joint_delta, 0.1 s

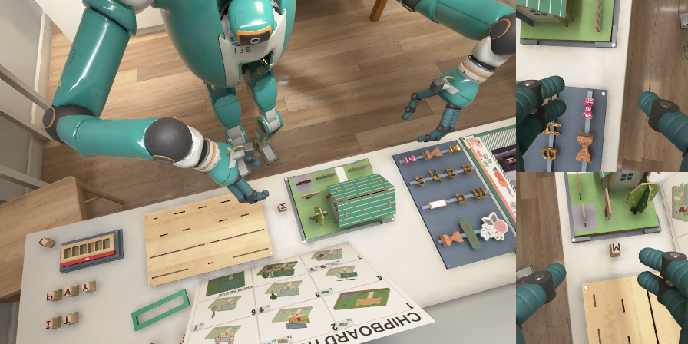R joints 45 59 -23 112 83 -77 67, 476 -177 978, 27 51 -82, 93 -35 9, 63, tips 0 -41 146, 12 40 147, -12 40 147. L joints 53 50 -19 83 79 -96 14, 539 256 951, 10 -41 -91, -96 21 -20, 64, tips 0 41 146, 12 -40 147, -12 -40 147. Torso joints 482. Base. Camera 657 -251 1524, -33 14 -93, 47 88 -3

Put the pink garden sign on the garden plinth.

R493511511504513497493501t500500500i500500500m500500500 L500500500500500500500501t500500500i500500500m500500500 B500500500
